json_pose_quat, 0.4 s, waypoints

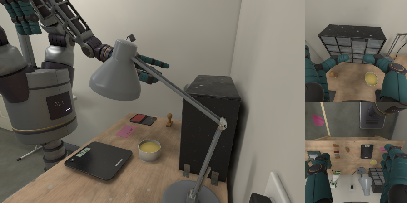R 405 -348 503, 0 0 -100, 0 100 0, 202, tips 0 -119 232, 37 116 235, 0 116 235, -37 116 235. L 778 26 309, 92 9 -38, 10 -100 1, 50, tips 0 40 210, 37 -164 207, 0 -38 213, -37 -164 207. Camera 1003 -597 424, -36 88 -31, 93 38 0
{"right": {"position": [0.405, -0.348, 0.503], "rotation": [0.002, 0.000, -1.000, -0.001], "gripper": 0.202, "thumb": [0.000, -0.119, 0.232], "index": [0.037, 0.116, 0.235], "middle": [0.000, 0.116, 0.235], "ring": [-0.037, 0.116, 0.235]}, "left": {"position": [0.778, 0.026, 0.309], "rotation": [0.024, -0.829, -0.042, -0.557], "gripper": 0.050, "thumb": [0.000, 0.040, 0.210], "index": [0.037, -0.164, 0.207], "middle": [0.000, -0.038, 0.213], "ring": [-0.037, -0.164, 0.207]}}

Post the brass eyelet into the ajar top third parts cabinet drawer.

{"right": {"position": [0.405, -0.348, 0.502], "rotation": [0.000, 0.000, -1.000, 0.000]}, "left": {"position": [0.749, 0.027, 0.302], "rotation": [0.027, -0.829, -0.043, -0.557]}}
